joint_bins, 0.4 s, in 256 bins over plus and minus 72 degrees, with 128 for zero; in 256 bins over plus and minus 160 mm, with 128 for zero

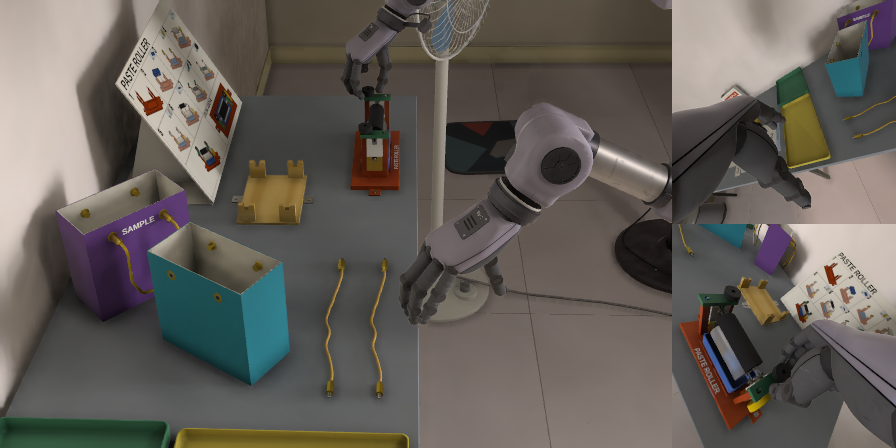R joints -32 57 92 72 -24 -25, 314 -554 127, -1 -2 -100, 97 24 -1, 30, tips 16 25 125, 22 69 125, 5 70 125, -11 40 66, -27 38 59. L joints -12 18 131 12 -81 12, 400 320 287, 0 0 -100, -100 0 0, 96, tips 15 12 123, 26 -105 124, 5 -106 125, -16 -106 122, -40 -102 103. Torso joints 663. Base. Camera 697 1204 1041, -14 -81 -57, -98 19 -3

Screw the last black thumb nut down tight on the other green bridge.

153 126 104 169 80 41 82 128 128 128 128 128 128 128 128 128 128 128 128 128 128 128 128 128 128 128 128 128 255 128 128 128 128 128 128 128 128 128 128 128 128 128 128 128 128 128 128 128
